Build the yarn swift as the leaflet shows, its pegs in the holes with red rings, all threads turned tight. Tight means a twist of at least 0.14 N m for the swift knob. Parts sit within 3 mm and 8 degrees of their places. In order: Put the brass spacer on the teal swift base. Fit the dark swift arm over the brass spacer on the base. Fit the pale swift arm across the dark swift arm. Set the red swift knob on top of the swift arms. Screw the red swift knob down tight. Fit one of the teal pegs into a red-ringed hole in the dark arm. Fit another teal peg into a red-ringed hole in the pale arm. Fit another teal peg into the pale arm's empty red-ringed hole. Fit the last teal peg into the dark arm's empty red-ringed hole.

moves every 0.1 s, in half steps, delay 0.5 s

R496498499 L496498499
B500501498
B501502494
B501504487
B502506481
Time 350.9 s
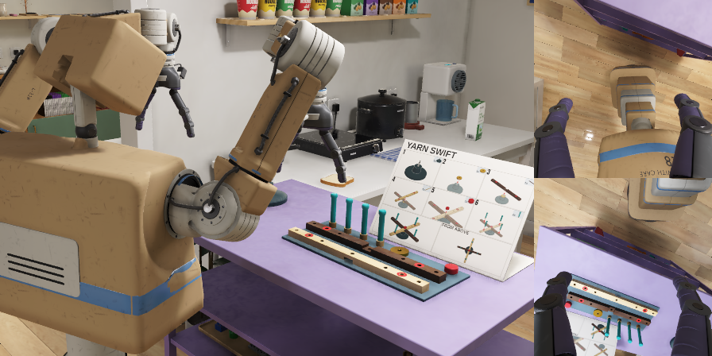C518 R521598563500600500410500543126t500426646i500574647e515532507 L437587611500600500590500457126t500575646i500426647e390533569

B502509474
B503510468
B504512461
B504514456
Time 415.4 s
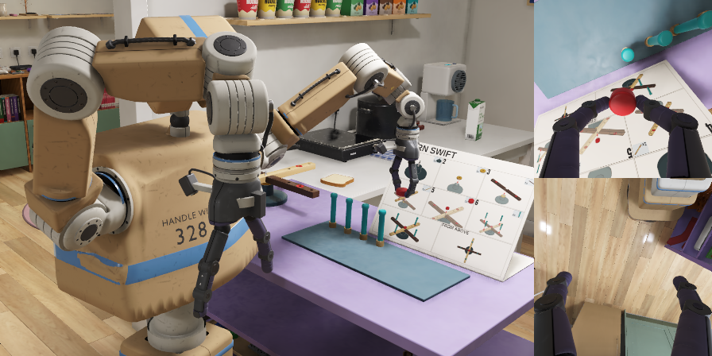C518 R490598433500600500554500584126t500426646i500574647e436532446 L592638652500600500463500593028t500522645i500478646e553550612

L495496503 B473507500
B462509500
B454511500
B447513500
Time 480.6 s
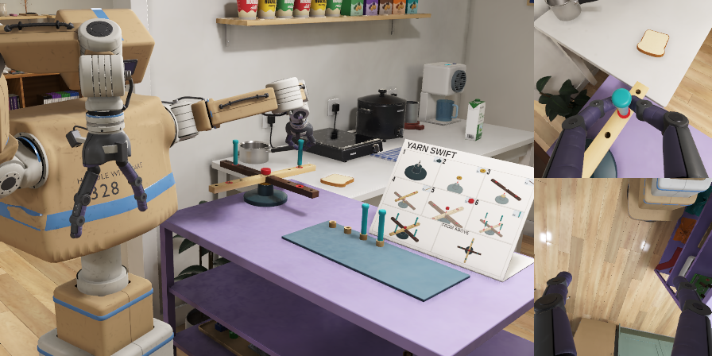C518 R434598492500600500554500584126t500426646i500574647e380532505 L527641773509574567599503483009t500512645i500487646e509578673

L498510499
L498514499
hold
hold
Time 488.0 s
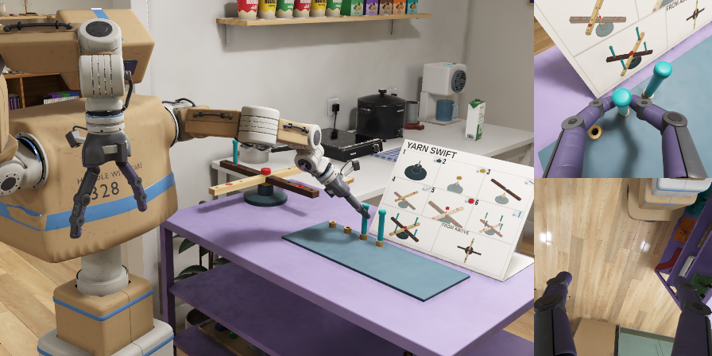C518 R434598492500600500554500584126t500426646i500574647e379532505 L568657660569572510515500401011t500513646i500486647e493584609

L498460501e495470503
L498456501
L498458499
L498476501
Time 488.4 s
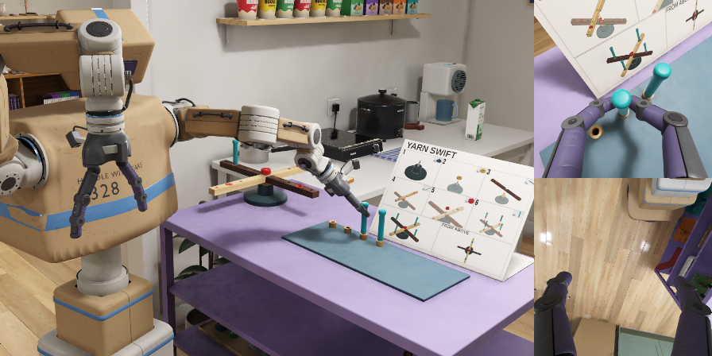C518 R434598492500600500554500584126t500426646i500574647e379532505 L568655660569572510515500401009t500512645i500487646e492582609

L499488502
hold
hold
hold
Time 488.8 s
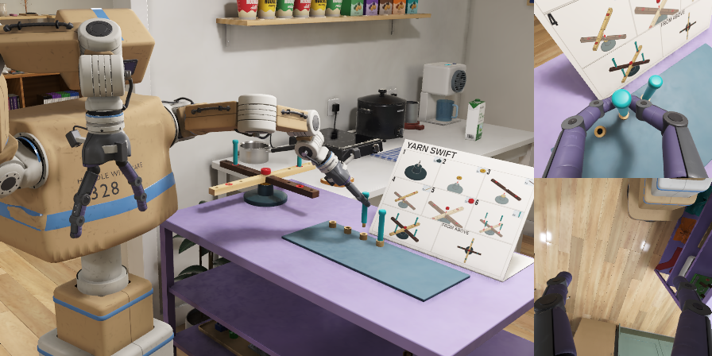C518 R434598492500600500554500584126t500426646i500574647e379532505 L567647660569572510515500401009t500512645i500487646e491576610

hold
L498498501
hold
L499498504
hold
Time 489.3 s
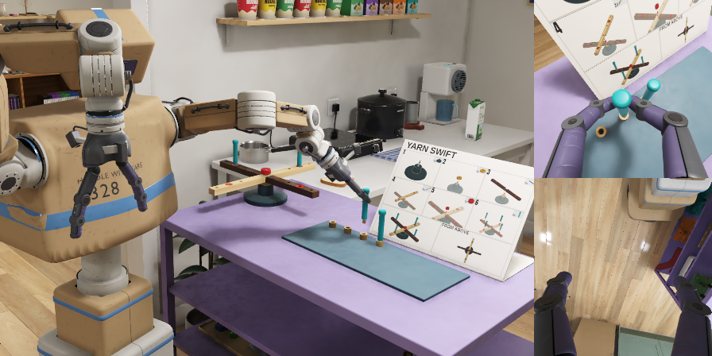C518 R434598492500600500554500584126t500426646i500574647e379532505 L568646660569572510515500401009t500512645i500487646e491575610

L498498501
hold
L499484504502494501500
L499462512502484501500
L499448527501474498500
L499444548501466498500
L499452562500462500500
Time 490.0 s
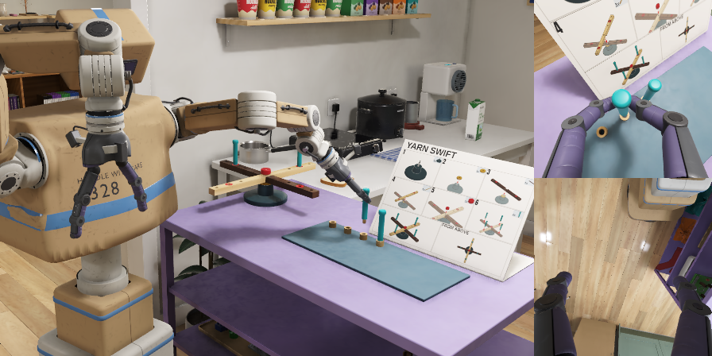C518 R434598492500600500554500584126t500426646i500574647e379532505 L568646660569572510515500401009t500512645i500487646e491575610

L497462572500462500500
L496472576501464498500e515490521
L491478576501462498500
L489482578500462500500
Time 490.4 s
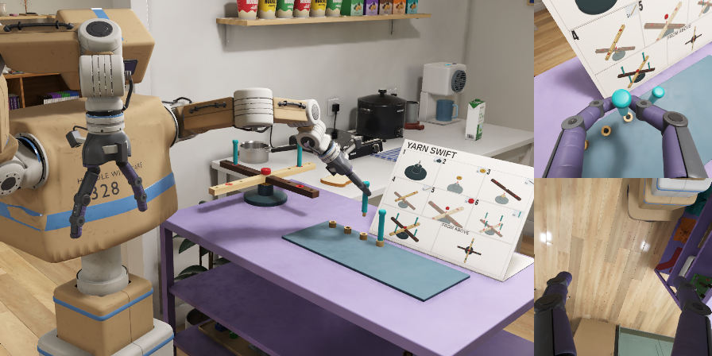C518 R434598492500600500554500584126t500426646i500574647e379532505 L568639664567571520528500404009t500512645i500487646e489572609

L487486577500464500500
L482488578500462500500
L479490575501462498500
L476492572501464498500
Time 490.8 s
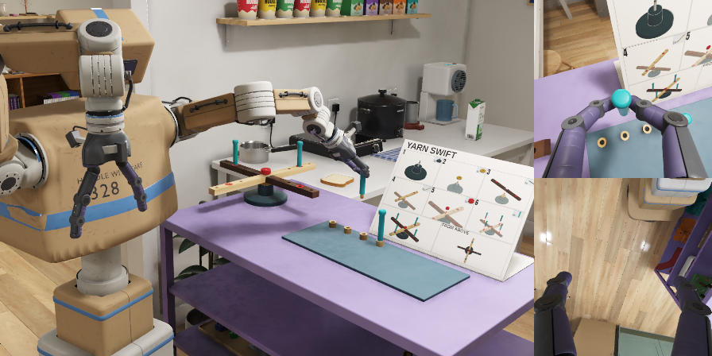C518 R434598492500600500554500584126t500426646i500574647e379532505 L567632680560571537553500415009t500512645i500487646e491569613

L469494572500464500500
L465494573500464500500
L462496570501464498500
L456498567501464498500e516500531
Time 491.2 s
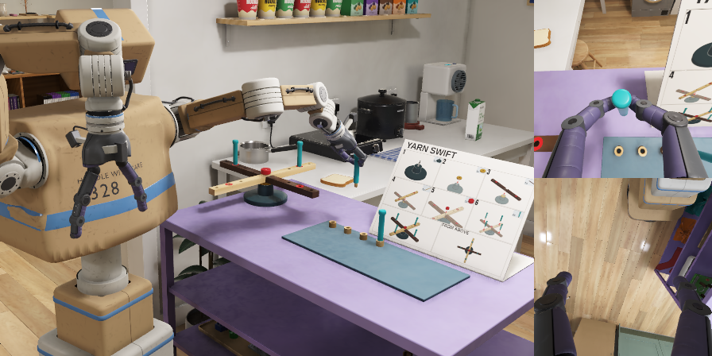C518 R434598492500600500554500584126t500426646i500574647e379532505 L564629699545571554577500436009t500512645i500487646e496570619

L451496563500462500500e514496533
L445496555500462500500e513500528
L438498551500462500500e512504524
L436500544500464500500e509500521
